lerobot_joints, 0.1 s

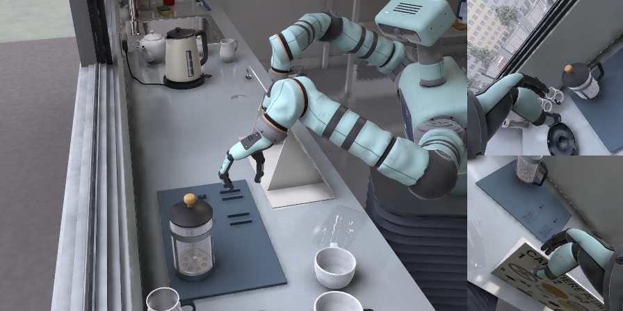R joints 135 23 -86 66 150 -107 92, 475 110 251, -49 -12 -87, 84 21 -50, 36, tips 13 15 105, 17 64 105, 3 64 105. L joints 100 99 -59 91 114 -100 70, 551 467 298, 0 0 -100, -93 -37 0, 46, tips 13 -10 104, 20 -68 105, 5 -68 105. Torso joints 150. Base. Camera 461 1330 889, 11 -85 -52, -99 -11 -2
{"right_j1.pos": 134.9, "right_j2.pos": 22.7, "right_j3.pos": -85.6, "right_j4.pos": 66.3, "right_j5.pos": 150.1, "right_j6.pos": -107.2, "right_j7.pos": 91.8, "right_grip.pos": 45, "right_thumb_x.pos": 12.9, "right_thumb_y.pos": 15.0, "right_thumb_z.pos": 104.6, "right_index_x.pos": 17.3, "right_index_y.pos": 64.0, "right_index_z.pos": 105.1, "right_middle_x.pos": 3.5, "right_middle_y.pos": 63.7, "right_middle_z.pos": 104.9, "left_j1.pos": 100.1, "left_j2.pos": 99.4, "left_j3.pos": -59.5, "left_j4.pos": 91.5, "left_j5.pos": 114.3, "left_j6.pos": -100.3, "left_j7.pos": 70.3, "left_grip.pos": 56, "left_thumb_x.pos": 12.7, "left_thumb_y.pos": -10.1, "left_thumb_z.pos": 104.3, "left_index_x.pos": 19.6, "left_index_y.pos": -68.1, "left_index_z.pos": 104.9, "left_middle_x.pos": 4.9, "left_middle_y.pos": -68.3, "left_middle_z.pos": 105.2, "t1.pos": 150.1, "forward.pos": 0.0, "left.pos": 0.0, "turn_left.pos": 0.0}

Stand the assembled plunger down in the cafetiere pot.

{"right_j1.pos": 136.2, "right_j2.pos": 20.5, "right_j3.pos": -85.1, "right_j4.pos": 58.9, "right_j5.pos": 153.0, "right_j6.pos": -111.6, "right_j7.pos": 89.9, "right_grip.pos": 45, "right_thumb_x.pos": 12.6, "right_thumb_y.pos": 14.4, "right_thumb_z.pos": 104.6, "right_index_x.pos": 17.3, "right_index_y.pos": 63.9, "right_index_z.pos": 105.1, "right_middle_x.pos": 3.5, "right_middle_y.pos": 63.8, "right_middle_z.pos": 105.4, "left_j1.pos": 100.1, "left_j2.pos": 99.4, "left_j3.pos": -59.5, "left_j4.pos": 91.5, "left_j5.pos": 114.3, "left_j6.pos": -100.3, "left_j7.pos": 70.3, "left_grip.pos": 57, "left_thumb_x.pos": 12.8, "left_thumb_y.pos": -9.6, "left_thumb_z.pos": 104.2, "left_index_x.pos": 19.6, "left_index_y.pos": -68.3, "left_index_z.pos": 104.9, "left_middle_x.pos": 4.9, "left_middle_y.pos": -68.0, "left_middle_z.pos": 105.1, "t1.pos": 150.1, "forward.pos": 0.0, "left.pos": 0.0, "turn_left.pos": 0.0}
